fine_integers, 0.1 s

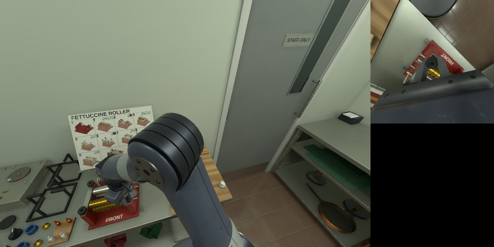R 354 308 142, 0 0 -100, -85 52 0, 29. Base. Camera 25 133 749, 78 -20 -59, -25 -97 0
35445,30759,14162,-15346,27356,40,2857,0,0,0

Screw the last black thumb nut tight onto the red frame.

35428,30667,14205,-16795,26577,129,4357,9,6,-4
